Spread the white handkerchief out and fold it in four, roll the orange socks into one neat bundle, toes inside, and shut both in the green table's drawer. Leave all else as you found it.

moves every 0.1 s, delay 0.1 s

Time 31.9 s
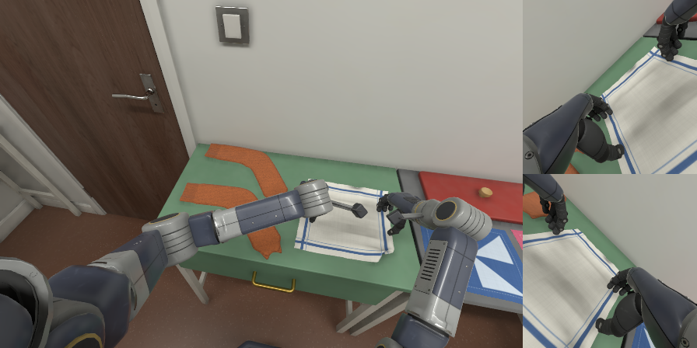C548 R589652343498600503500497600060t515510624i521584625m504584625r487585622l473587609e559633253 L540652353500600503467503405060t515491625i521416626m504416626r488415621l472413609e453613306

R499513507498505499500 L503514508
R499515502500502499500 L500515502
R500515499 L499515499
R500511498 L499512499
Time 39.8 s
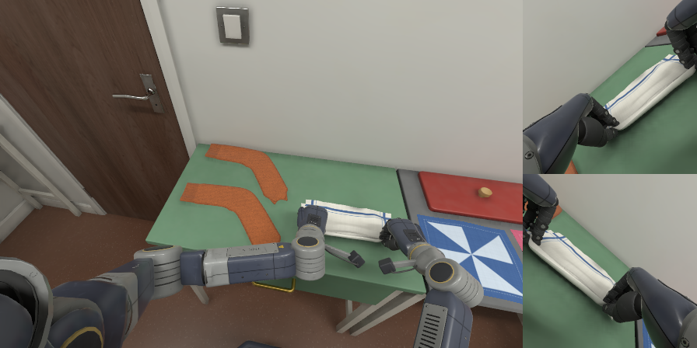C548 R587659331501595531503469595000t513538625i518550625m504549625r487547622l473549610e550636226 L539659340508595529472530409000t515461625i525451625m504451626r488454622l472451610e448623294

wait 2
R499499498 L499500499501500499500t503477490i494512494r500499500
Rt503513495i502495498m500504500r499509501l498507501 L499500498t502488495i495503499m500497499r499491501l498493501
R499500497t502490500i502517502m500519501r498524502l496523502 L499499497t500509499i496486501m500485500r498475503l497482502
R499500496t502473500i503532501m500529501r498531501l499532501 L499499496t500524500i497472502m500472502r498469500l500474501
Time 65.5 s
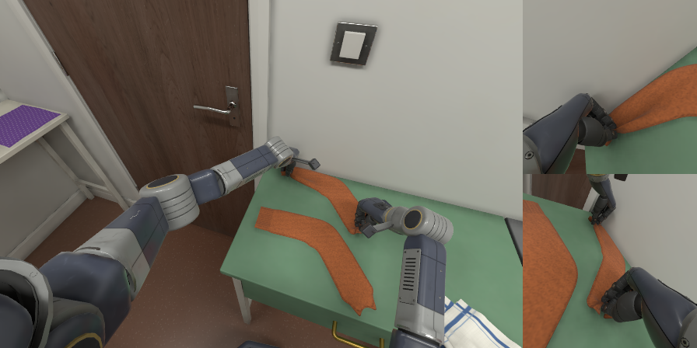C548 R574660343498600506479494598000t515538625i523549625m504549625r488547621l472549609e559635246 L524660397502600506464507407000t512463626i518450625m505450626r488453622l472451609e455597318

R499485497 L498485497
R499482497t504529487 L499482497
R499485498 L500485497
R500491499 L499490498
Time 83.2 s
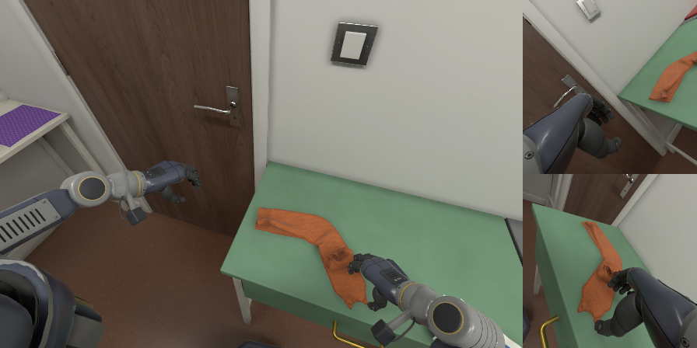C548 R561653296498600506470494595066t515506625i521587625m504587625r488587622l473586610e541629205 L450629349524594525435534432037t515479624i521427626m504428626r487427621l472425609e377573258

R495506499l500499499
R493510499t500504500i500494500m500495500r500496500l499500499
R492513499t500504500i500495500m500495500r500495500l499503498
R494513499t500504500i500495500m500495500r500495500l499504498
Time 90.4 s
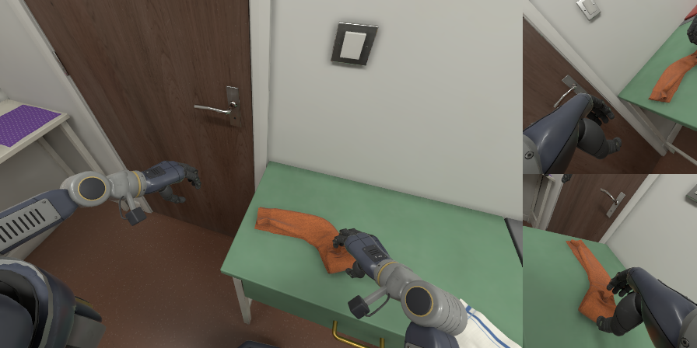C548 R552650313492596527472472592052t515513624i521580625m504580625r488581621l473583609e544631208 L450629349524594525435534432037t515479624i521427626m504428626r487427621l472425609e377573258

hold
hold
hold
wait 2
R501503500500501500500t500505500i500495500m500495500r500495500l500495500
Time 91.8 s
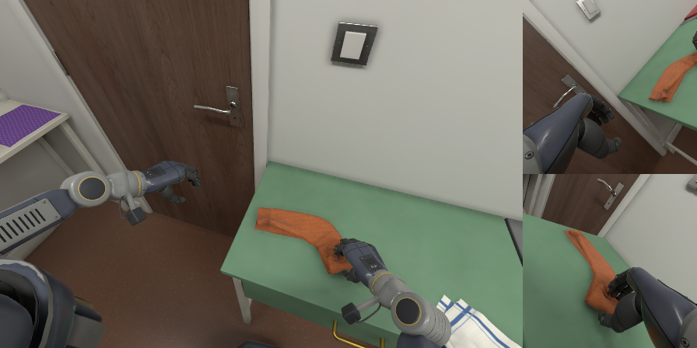C548 R554659313493596528478471593033t515522624i521569626m504570625r488570621l473573609e542629203 L450629349524594525435534432037t515479624i521427626m504428626r487427621l472425609e377573258

R500501501t500504500i500494500m500495500r500496500l500495500
R500501501t500505500i500494500m500495500r500496500l500495500
R500500501t500505500i500494500m500494500r500496500l500495500
R500500502t500505500i500494500m500494500r500496500l500495500
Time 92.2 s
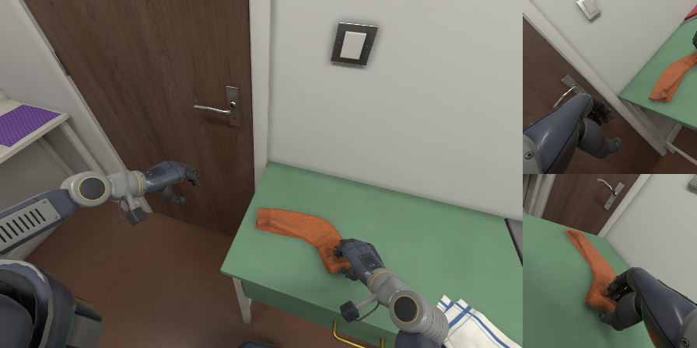C548 R553659314493596528477471593022t515526624i521563626m504564626r488566621l472567609e543629203 L450629349524594525435534432037t515479624i521427626m504428626r487427621l472425609e377573258

Rt500505500i500494500m500494500r500496500l500495500
R501500501t500505500i500493500m500494500r500496500l500495500
R501500501t500506499i500493499m500493499r500496500l500495500
R500500501t500506500i500492499m500493499r500496500l500495500
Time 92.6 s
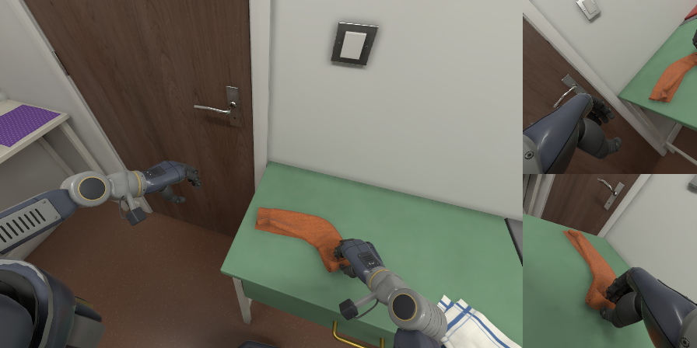C548 R553659315493596528477471593013t515530625i521558626m504559626r488561621l472561609e543629204 L450629349524594525435534432037t515479624i521427626m504428626r487427621l472425609e377573258

R500501501t500507499i500492498m500493499r500496500l500495500
Ri500492498m500493499r500496500l500494500
R500500500499499500500t500503499i500496499m500493499r500495500l500494500
R498497501497497499500t500506499i499496499m501497499r500493500l501495500
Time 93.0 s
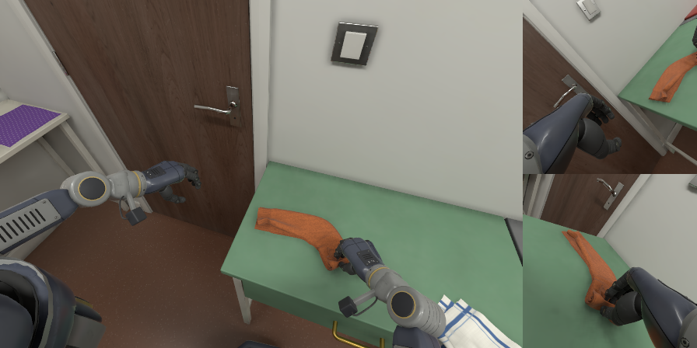C548 R553659316493596529478471593007t515532625i522553626m503554627r488556621l472554609e544630205 L450629349524594525435534432037t515479624i521427626m504428626r487427621l472425609e377573258

R497493503494496498500t500512497i499492498m501496498r500492500
R494487507490493497500t501519495i499490496m501496497
R492482511486491496500t501521494i499488496m500495497
R491482515483490494500
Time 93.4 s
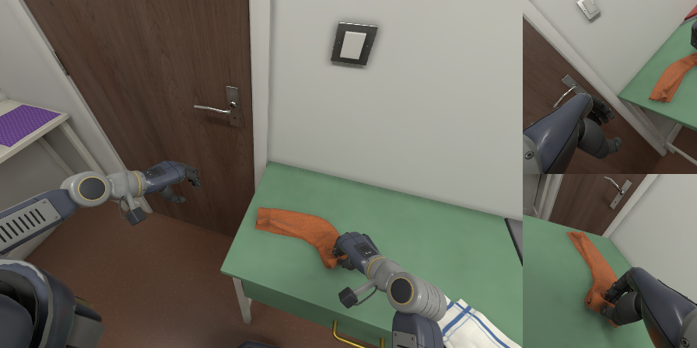C548 R551656318494598519470480593005t515532626i522552626m504552626r488548622l473549609e547633213 L450629349524594525435534432037t515479624i521427626m504428626r487427621l472425609e377573258

R490484518482490493500
R488487521480490491500t501520493m501494497
R487491524479490490500
R487495526479490489500
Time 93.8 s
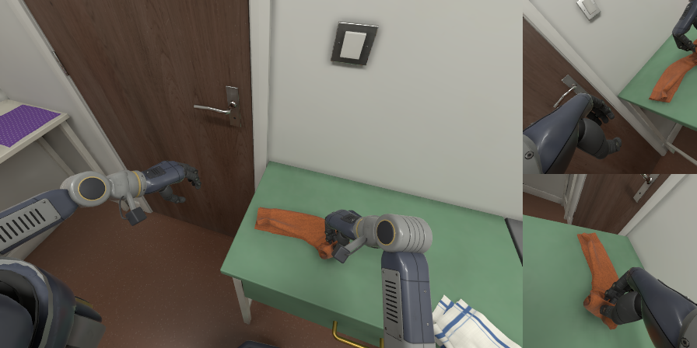C548 R547649325505600491456510589004t516532626i522552626m504552626r488547622l473549609e557635241 L450629349524594525435534432037t515479624i521427626m504428626r487427621l472425609e377573258

R486499526480490489500
R487503523484490489500
R489506520487491491500
R491508517490493493500
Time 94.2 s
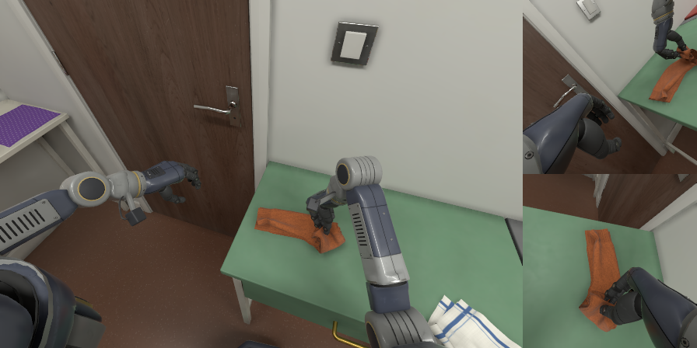C548 R541649335525590465448543574004t516532626i522552626m504551625r488547622l473549609e560626269 L450629349524594525435534432037t515479624i521427626m504428626r487427621l472425609e377573257

R493508513493494495500
R495507509496496497500
R497504505498497498500
R499502502
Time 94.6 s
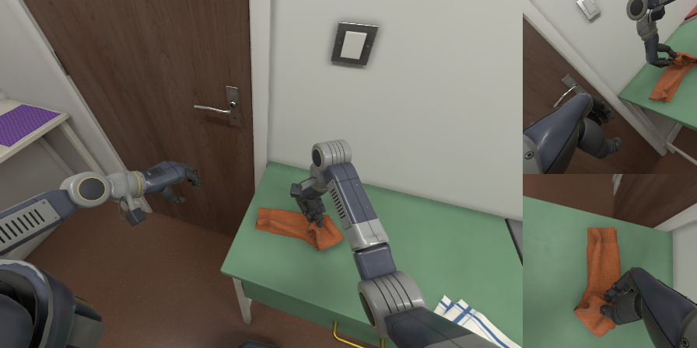C548 R538652341536583457446557563004t516532626i522552626m504551625r488547622l473549609e558619280 L450629349524594525435534432037t515479624i521427626m504428626r487427621l472425609e377573257

hold
hold
hold
R500499499t500517495i498492497m500498499r499503501l499503501
R499498500t499502498i499507501m500511501r499511501l496513502
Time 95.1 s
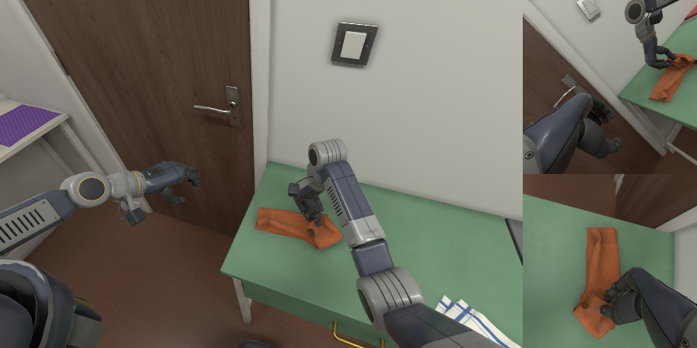C548 R538653342538582457446557562004t516533626i522552626m504551625r488547622l473549609e558619281 L450629349524594525435534432037t515479624i521427626m504428626r487427621l472425609e377573257

R498497502501500501500t499485499i499521501m500526501r498528502l497526502
R498496503502500501500t499478499i500526500m500529500r499530501l499529499
R498496503502500501500t499477500i500522499m500521499r501520499l503522498
R497495503502500502500t500488500i500514498r502509498
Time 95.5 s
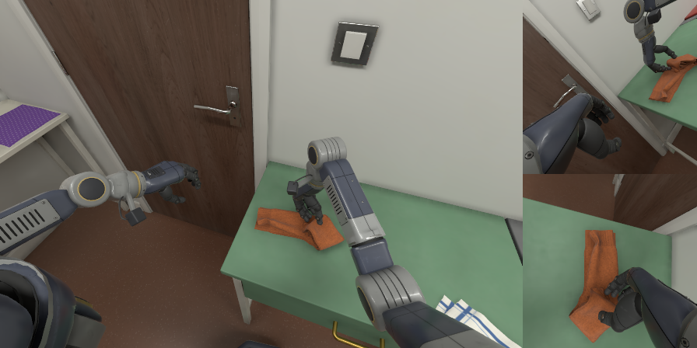C548 R537652343537583458445556562042t515518625i521573627m504577626r486575624l470576611e557618281 L450629349524594525435534432037t515479624i521427626m504428626r487427621l472425609e377573257

R497494503503500503500t500497500r501506498l502506499
R497493503504500504500
R498489502508501507500
R500485500512502510500
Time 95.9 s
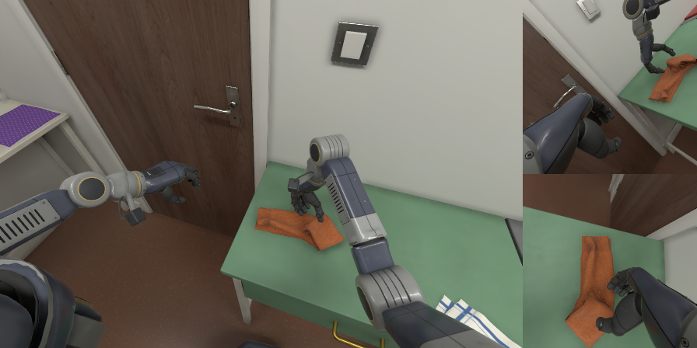C548 R535649345532587463443549565056t515511625i521582625m504582625r487583621l472585609e557618281 L450629349524594525435534432037t515479624i521427626m504428626r487427621l472425609e377573257

R506484492516504512500
R513485483520507514500
R519489474523511516500
R523495469524513516500
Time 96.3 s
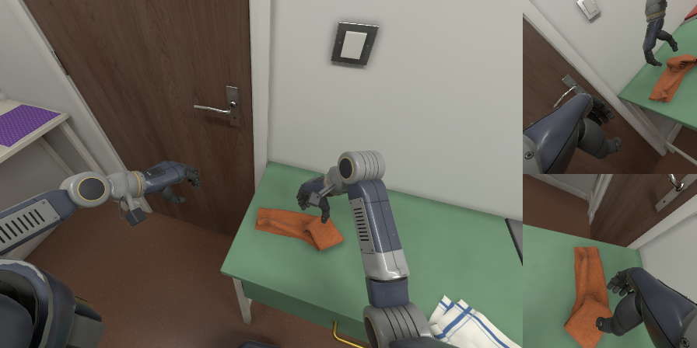C548 R537643341512598487442518580056t515511625i521583625m504582625r487583621l472585609e560626269 L450629349524594524435534432037t515479624i521427626m504428626r487427621l472425609e377573257

R521503471525514515500
R516510475525514514500
R512515481521511511500
R509518486515508507500
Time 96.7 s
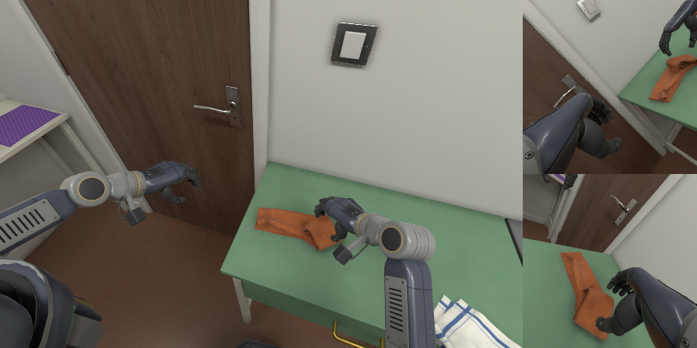C548 R544645332490597523460475588056t515511625i521583625m504582625r487583621l472585609e555636234 L450629349524594525435534432037t515479624i521427626m504428626r487427621l472425609e377573258

R506516492509505504500
R503511497
R502506499501501501500
hold
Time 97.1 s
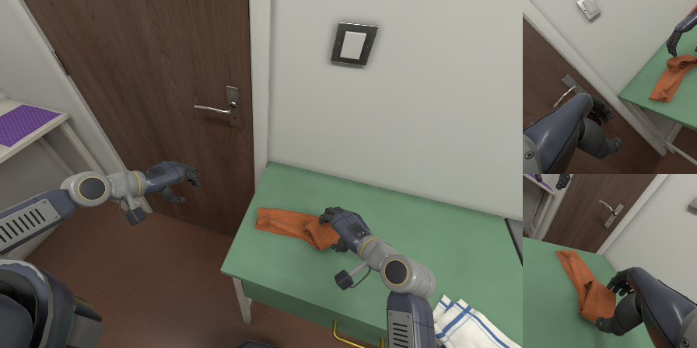C548 R546650330487593535467463587056t515511625i521583625m504582625r487583621l472585609e550634218 L450629349524594525435534432037t515479624i521427626m504428626r487427621l472425609e377573258

hold
hold
hold
R501503499t500505500i500496500m500496500r500496500l500496500
R502507499500499500500t500506500i500495500m500495500r500495500
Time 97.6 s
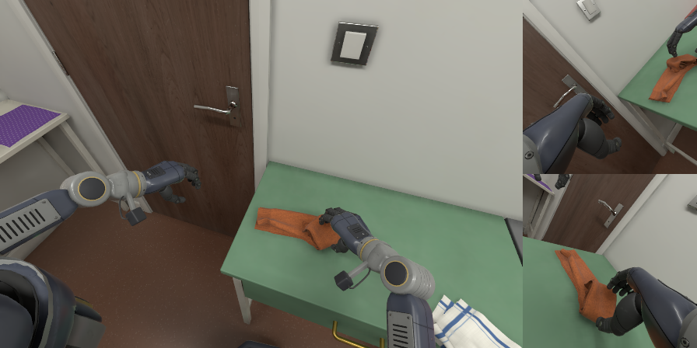C548 R546651330487593535468462587056t515512625i521583625m504582625r487583621l472585609e550634217 L450629349524594525435534432037t515479624i521427626m504428626r487427621l472425609e377573258

R504512500i500495500m500495500r500495500l500496500
R504515500500499500500t500505500i500495500m500495500r500495500l500496500
R503514500t500504500i500495500m500495500r500495500l500496500
R501510500t500504500i500495500m500495500r500495500l500496500
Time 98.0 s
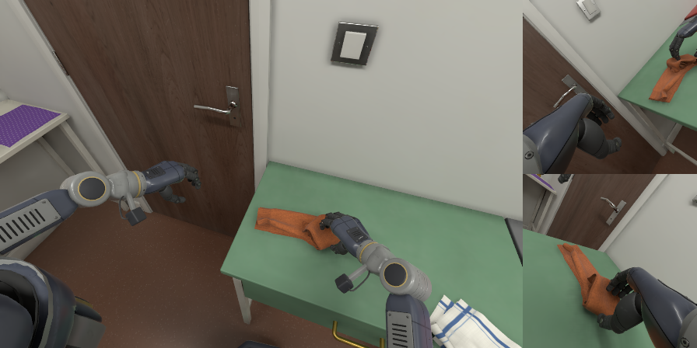C548 R547656330486593535466463586043t515518625i521576625m504576625r487577621l472579609e550634217 L450629349524594525435534432037t515479624i521427626m504428626r487427621l472425609e377573258

R500506500t500504500i500495500m500495500r500495500l500496500
R500502501t500505500i500495500m500495500r500495500l500496500
R500501501t500505500i500495500m500495500r500495500l500496500
R499500502t500505500i500495500m500495500r500495500l500496500
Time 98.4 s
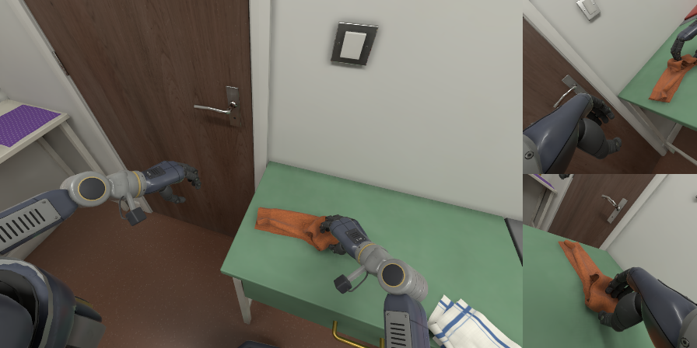C548 R547659331486593535466463586032t515523625i521570625m504570625r487570621l472574609e550634218 L450629349524594525435534432037t515479624i521427626m504428626r487427621l472425609e377573258

Rt500505500i500495500m500495500r500495500l500495500
R500499501t500505500i500495500m500495500r500495500l500495500
R500500501t500505500i500495500m500495500r500495500l500495500
R500500502t500505500i500495500m500494500r500495500l500494500
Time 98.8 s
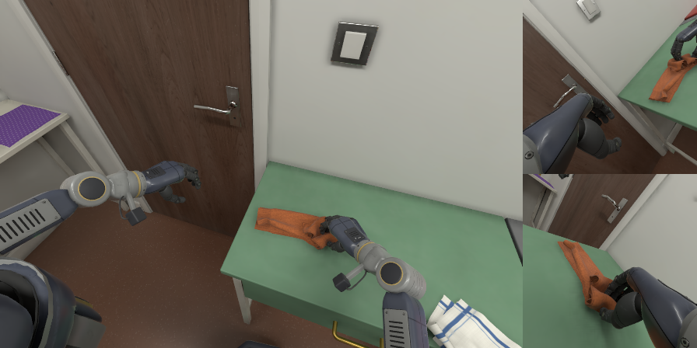C548 R547659332486593535466463586020t515529625i521564625m504564626r487564621l472568609e550634218 L450629349524594525435534432037t515479624i521427626m504428626r487427621l472425609e377573258

R500499502t500506500i500495500m500494500r500495500l500494500
R499499501t500506500i500495500m500494500r500495500l500494500
R499500500t499506500i500494500m500494500r500495500l501494500
R500500500t499507500i500494500m500494500r500495500l501494500
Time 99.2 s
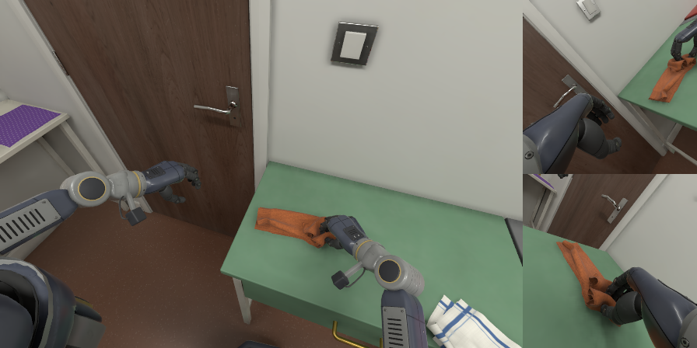C548 R546659333486593535466463586009t516534625i521559626m504557626r487558621l472561609e550635219 L450629349524594525435534432037t515479624i521427626m504428626r487427621l472425609e377573258

R500500500t500507499i500494499m500494499r500495500l500494500
R500499500499499499500t500510499i500493499m500493499r500495500l500494500
R497495500496495498500t500506499i500492499m500492499r500495500l500494500
R493490501493490496500t500506498r500495500l500494500
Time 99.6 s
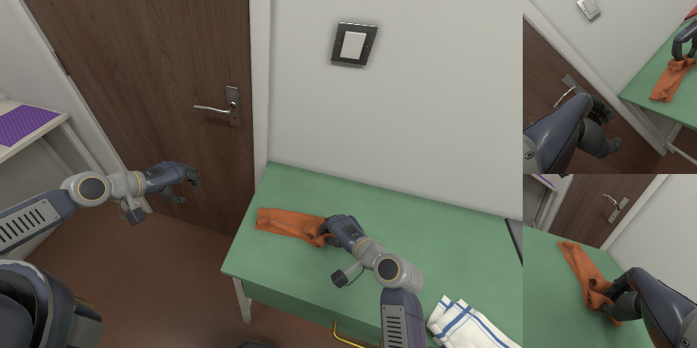C548 R546658333487593533465464586004t515535627i521555626m504553627r487552622l472554610e551635220 L450629349524594525435534432037t515479624i521427626m504428626r487427621l472425609e377573258

R489485502490486494500t500512496i499494498m501495497r500495500
R486481502487483493500t501520495i499492497m501495497
R484480504486482491500t501526492i499490496m501494496
R483482506485482489500
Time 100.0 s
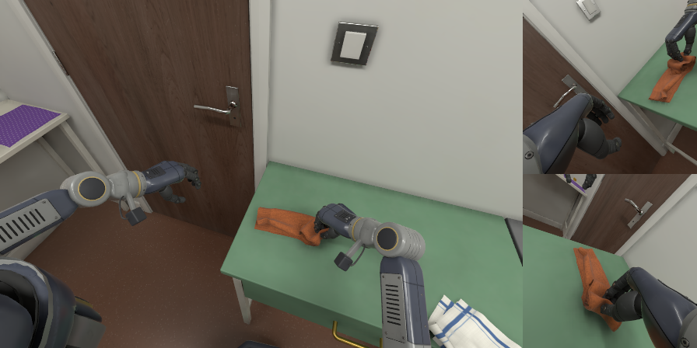C548 R541652334491598515443483580003t515534627i521553626m504552627r487547622l472549610e555636234 L450629349524594525435534432037t515479624i521427626m504428626r487427621l472425609e377573258

R482485509485482487500
R480487511485482485500
R479491512486482484500t501524492
R479495513488482484500
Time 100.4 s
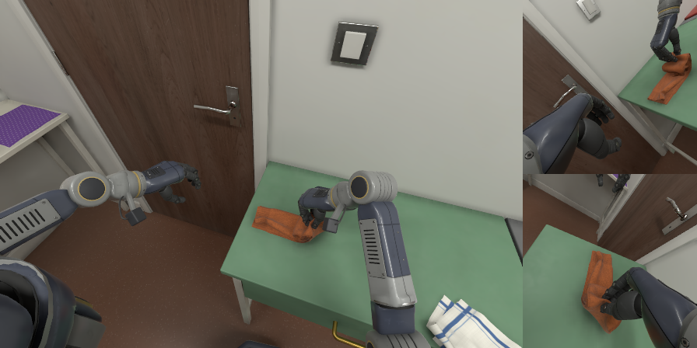C548 R533646337511599492423514562003t516535627i522553626m504552627r487547622l472549610e560631259 L450629349524594525435534432037t515479624i521427626m504428626r487427621l472425609e377573257

R478499513490482484500
R478503512491482484500
R480506510493483486500
R482508509495484488500
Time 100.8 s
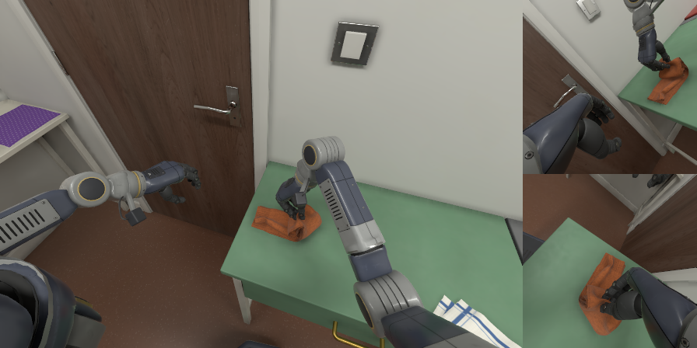C548 R524646343539591484416542535002t516535627i522553626m504551626r487547622l472549610e557620279 L450629349524594525435534432037t515479624i521427626m504428626r487427621l472425609e377573257

R484510508497485490500
R486510507499488492500
R490508505499491495500
R494505502499494497500
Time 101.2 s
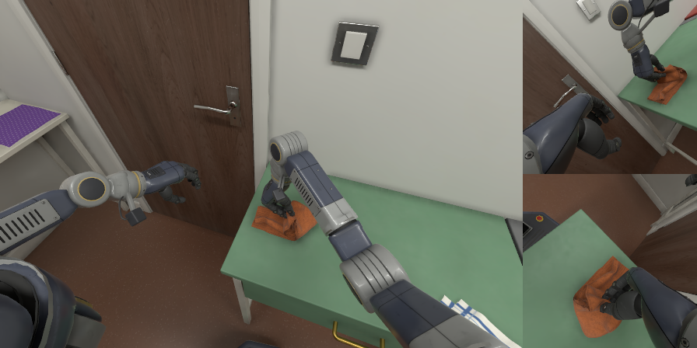C548 R518650347555583489419556516002t517535627i522553626m504551626r487547622l472549610e551612288 L450629349524594525435534432037t515479624i521427626m504428626r487427621l472425609e377573257

hold
R500500499
R501500499501500501500
hold
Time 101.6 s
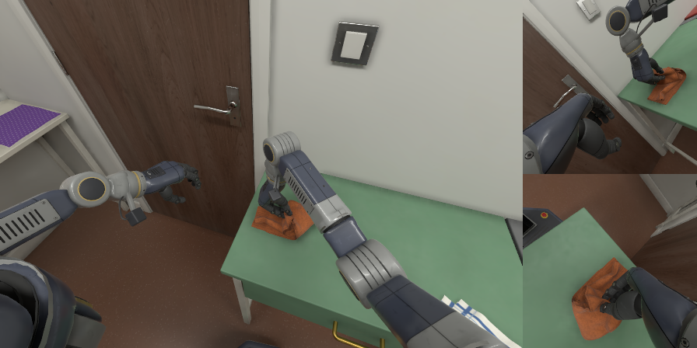C548 R517651347557582491419557512002t517535627i522553626m504551626r487547622l472549610e549610289 L450629349524594525435534432037t515479624i521427626m504428626r487427621l472425609e377573257

R501499499
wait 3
R500499499t500520494i499493497m500497498r500504501l499503500
R499498499t499502498i499508500m500511500r499515502l497513502
R497497500500500501500t498481499i499527501m500524500r499531501l498528502
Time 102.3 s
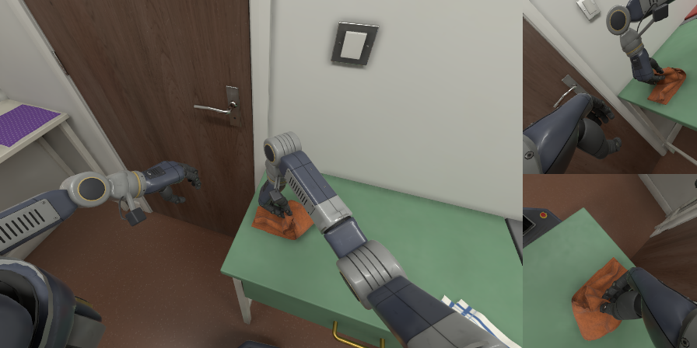C548 R517651347556582491419557513002t517535627i522553626m504552626r487547622l472549610e549611289 L450629349524594525435534432037t515479624i521427626m504428626r487427621l472425609e377573257

R496496500500500502500t498472499i499527500m500526500r500533499l501533499
R495496499500500502500t499473498i499520498m500518498r501523498l503525498
R495496499501500502500t500486498i500510498m500513499l503511498
R495494500501500504500t500496499r501504499l501505499
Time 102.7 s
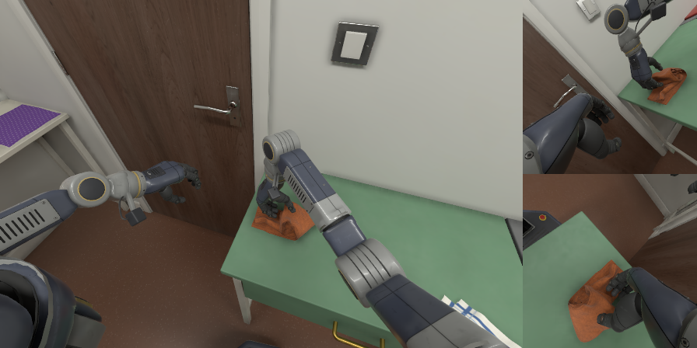C548 R515650347555583491418555512051t515513626i521580626m504578626r487581622l471582610e548610289 L450629349524594525435534432037t515479624i521427626m504428626r487427621l472425609e377573257

R495492500501500506500
R497488500502501511500
R499485498503503516500
R509485497505508519500
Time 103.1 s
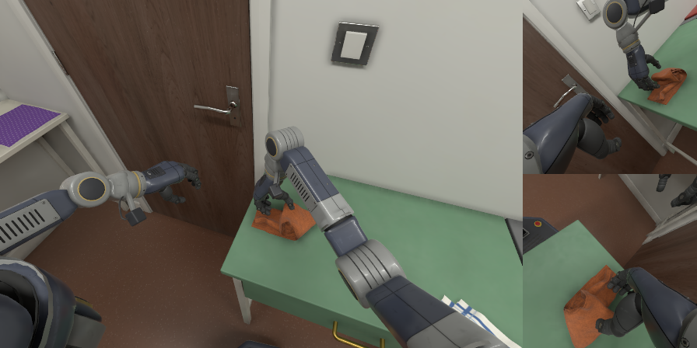C548 R512647348546589493412546514061t515509624i521584625m504585626r488585621l472587609e549611288 L451629349524594525435534432037t515479624i521427626m504428626r487427621l472425609e377573257

R519486495507513520500
R528489492508518521500
R532492491509522522500
R531498490510523522500
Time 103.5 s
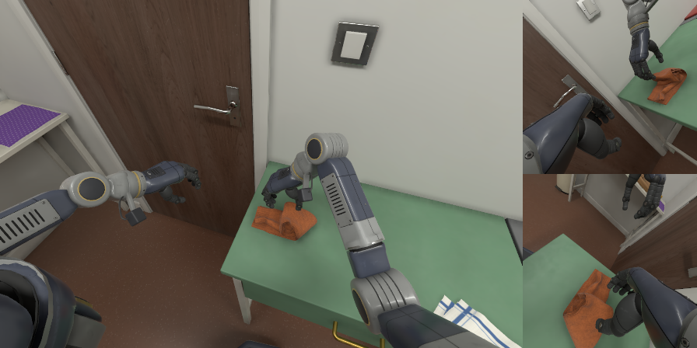C548 R518641346516599497407516534061t515509625i521584625m504585626r488585621l472587609e556621278 L450629349524594525435534432037t515479624i521427626m504428626r487427621l472425609e377573257

R527504490512522521500
R522509491514521520500
R518513492515520518500
R513516493513516514500
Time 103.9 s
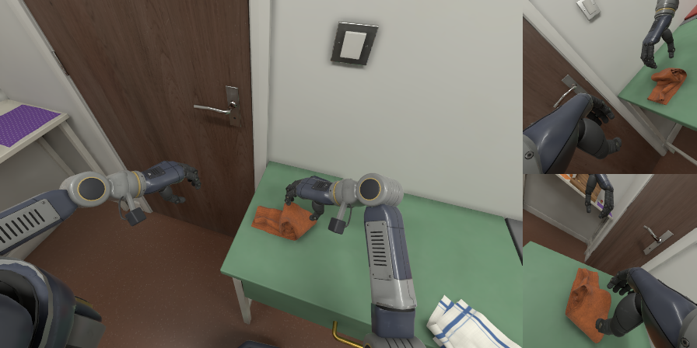C548 R528642344484598515425478562061t515509625i521584625m504585626r488585621l472587609e558633254 L450629349524594525435534432037t515479624i521427626m504428626r487427621l472425609e377573257

R510517495509511510500
R506515497504506505500
R502511498501502502500
R501506499
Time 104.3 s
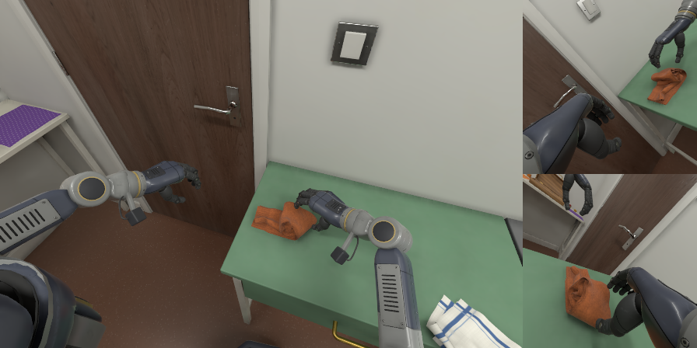C548 R532648343473591532442458570061t515509625i521584625m504585626r488585621l472587609e555636237 L450629349524594525435534432037t515479624i521427626m504428626r487427621l472425609e377573258

hold
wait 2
R500499499
hold
R499499499
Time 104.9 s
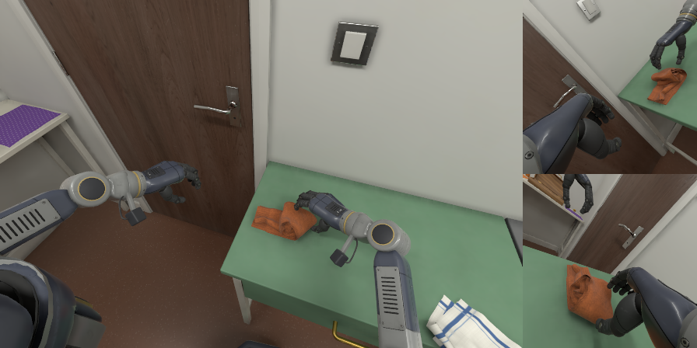C548 R532650343473591532443458570061t515509625i521584625m504585626r488585621l472587609e555636236 L450629349524594525435534432037t515479624i521427626m504428626r487427621l472425609e377573258

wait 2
R501499499
hold
R501500499t500505500i500496500m500495500r500496500l500496500
R500503498t500506500i500495500r500495500l500495500
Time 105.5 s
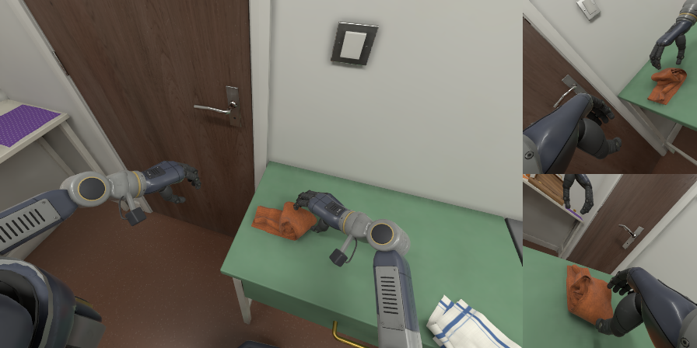C548 R532650343473591532442458570061t515509625i521584625m504585626r488585621l472587609e555636237 L450629349524594525435534432037t515479624i521427626m504428626r487427621l472425609e377573258

R498506497i500495500m500495500r500495500
R496511496t500504500i500495500m500494500r500495500l500496500
R496515496t500504500i500495500m500494500r500495500l500495500
R497514497t500504500i500495500m500494500r500495500
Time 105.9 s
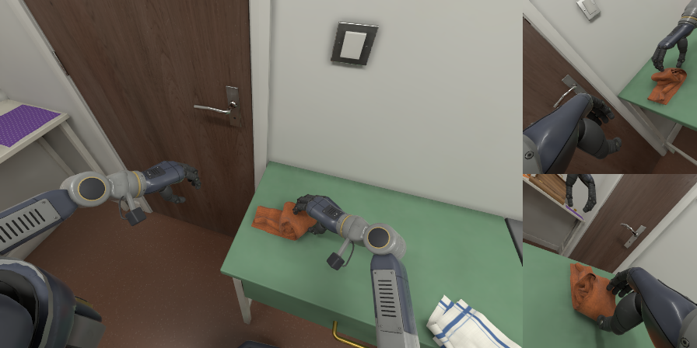C548 R531654342473591532442458570048t515515625i521578625m504577626r488579621l472581609e555636235 L450629349524594525435534432037t515479624i521427626m504428626r487427621l472425609e377573258

R499511498t500504500i500495500m500494500r500495500l500495500
R499506500t500504500i500495500m500494500r500495500l500495500
R499502501t500504500i500495500m500494500r500495500l500495500
R499500501t500504500i500495500m500494500r500496500l501495500
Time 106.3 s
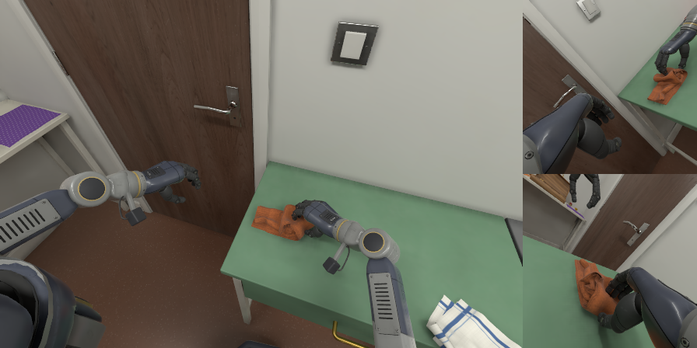C548 R530658342473591532442458570036t515520625i521572625m504570626r488572621l472574609e555636233 L450629349524594525435534432037t515479624i521427626m504428626r487427621l472425609e377573258

Rt500505500i500495500m500494500r500496500l501495500
R500500501t500505500i500495500m500494500r500496500l500495500
R499500501t500505500i500494500m500494500r500496500l500495500
R499500501t500506500i500494500m500494500r500496500l500495500
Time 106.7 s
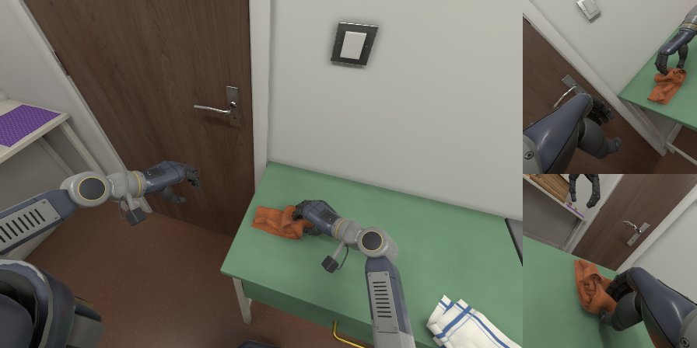C548 R529658342473591532442458570025t515525625i521567626m504563626r488567621l472568609e555636234 L450629349524594525435534432037t515479624i521427626m504428626r487427621l472425609e377573258

R499500501t500506500i500494500m500494500r500496500l500495500
Rt500506499i500493499m500493499r500496500l500495500
R499500500t500506499i500493499m500493499r500496500l500495500
R499500501t500506499i500493499m500493499r500496500l500495500
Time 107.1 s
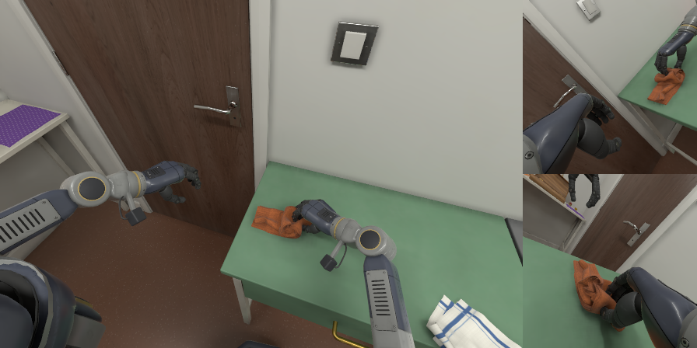C548 R528658343473591532442458570014t515530625i521560626m504556626r488562621l472562609e555636235 L450629349524594525435534432037t515479624i521427626m504428626r487427621l472425609e377573258

R499500501m500494500r500496500l500494500
R499500501t501506500i500494500m500494500r500496500l500494500
Rt501501500i500494500m500494499r500496500l500494500
R500500500i500493500r500496500l500494500
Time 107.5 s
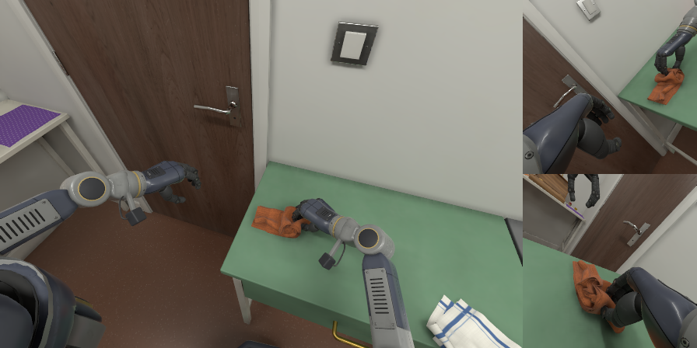C548 R528658344473591532442458570009t514530625i521556626m503551627r488558621l472555609e555636236 L450629349524594525435534432037t515479624i521427626m504428626r487427621l472425609e377573258

R499499500500499499500i500492498r500496500l501495500
R496496499497497497500t501507499i500495499r500493500
R493491499494494494500t501513497i499495498m501496498r500492500
R490486499491491491500t501519495i499492497m501495497
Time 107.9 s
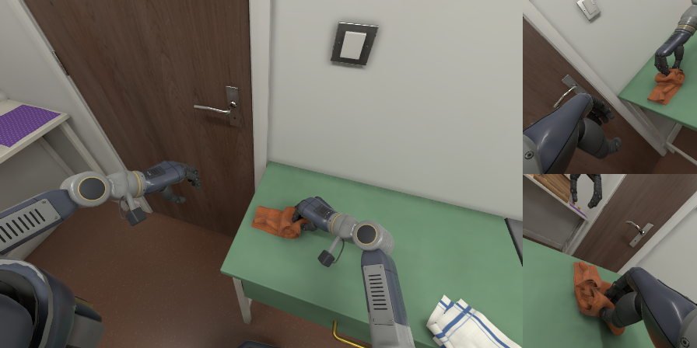C548 R527656344475593529439462569007t515528625i522553626m503549626r488552622l473550610e555636237 L450629349524594525435534432037t515479624i521427626m504428626r487427621l472425609e377573258

R486481499489489489500t502521494i499490496m501494497
R484480501488488487500
R482481502487487485500
R479482505487487483500
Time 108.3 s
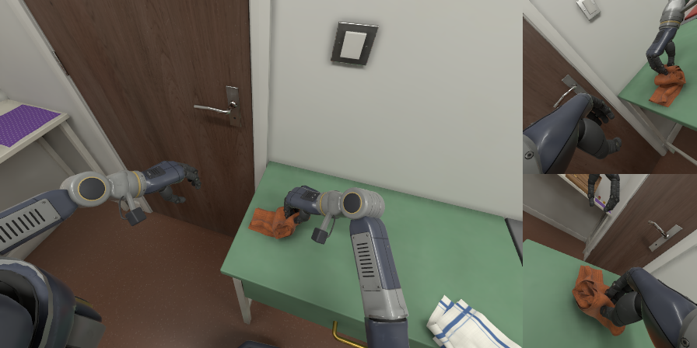C548 R520649343489599509423486562004t515531625i522552626m503549626r488547622l473549609e556633252 L450629349524594525435534432037t515479624i521427626m504428626r487427621l472425609e377573257

R476484508487487481500
R474489509488487480500
R473494510490487480500
R472499509491486481500
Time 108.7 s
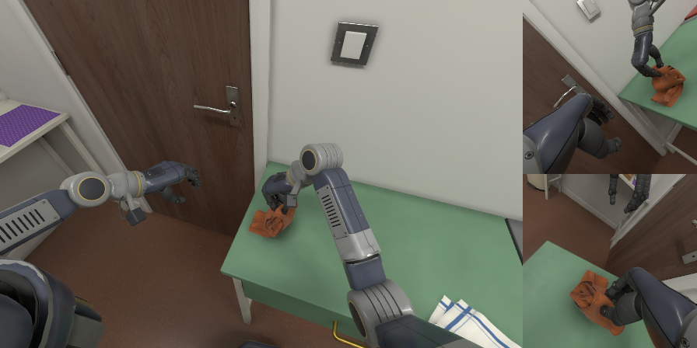C548 R511644346519598491413521544004t516532625i522552626m504549626r488547621l473549609e553622276 L450629349524594525435534432037t515479624i521427626m504428626r487427621l472425609e377573257

R472503509492486482500
R475507508495487485500
R478509506497489488500m501494497
R482509504497491490500
